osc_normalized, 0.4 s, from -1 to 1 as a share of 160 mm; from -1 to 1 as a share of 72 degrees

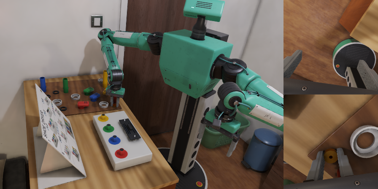R 317 -330 24, -1 -1 -100, 56 -83 0, 25. L 453 397 281, 0 0 -100, 0 -100 0, 110. Base. Camera 1152 627 833, -65 -58 -49, -70 70 11

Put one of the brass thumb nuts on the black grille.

[0.136, 0.287, 0.273, 0.000, 0.001, 0.106, 0.97, -0.002, -0.001, 0.001, 0.000, 0.000, 0.000, -1.00, 0.000, 0.000, 0.000]
